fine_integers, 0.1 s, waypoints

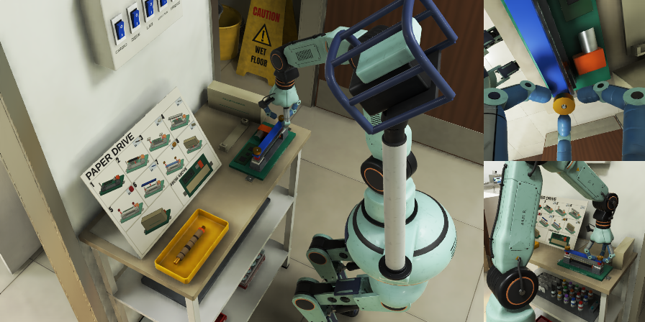R 327 -166 81, 0 0 -100, 49 -87 0, 37, tips 0 -26 133, 23 13 132, -23 13 133. Base. Camera -7 1120 1272, 24 -65 -72, -94 -34 0
32738,-16579,8108,30389,7905,11,3683,0,-2635,13281,2294,1280,13225,-2311,1323,13294,0,0,0

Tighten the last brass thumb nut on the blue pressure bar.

32747,-16572,8046,24425,19734,31,3723,0,-2626,13281,2306,1281,13217,-2295,1314,13306,42,21,1
